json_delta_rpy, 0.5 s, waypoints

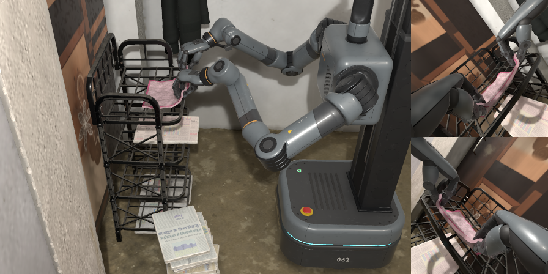R 623 -230 664, 37 15 -92, 84 37 40, 0, tips 15 38 124, 24 52 125, 6 50 126, -13 48 121. L 620 -68 658, 38 -15 -91, -84 36 -41, 0, tips 16 -36 124, 24 -51 125, 6 -51 126, -13 -47 121. Camera 468 1401 1544, 4 -80 -59, -100 -4 -1

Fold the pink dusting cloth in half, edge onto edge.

{"right": {"position": {"x": 34.6, "y": -0.5, "z": 17.1}, "rotation": {"roll": -0.8, "pitch": 1.7, "yaw": 10.3}, "thumb": {"thumb_x": 6.8, "thumb_y": 40.0, "thumb_z": -21.6}, "index": {"index_x": -1.9, "index_y": -23.4, "index_z": -11.8}, "middle": {"middle_x": 0.0, "middle_y": -14.0, "middle_z": -7.9}, "ring": {"ring_x": 0.5, "ring_y": 0.0, "ring_z": 0.0}}, "left": {"position": {"x": 40.4, "y": 0.2, "z": 16.3}, "rotation": {"roll": 0.8, "pitch": 1.4, "yaw": -7.1}, "thumb": {"thumb_x": 5.7, "thumb_y": -39.4, "thumb_z": -20.7}, "index": {"index_x": -1.9, "index_y": 24.3, "index_z": -12.3}, "middle": {"middle_x": 0.0, "middle_y": 13.8, "middle_z": -7.2}, "ring": {"ring_x": 0.5, "ring_y": -0.2, "ring_z": -0.3}}}
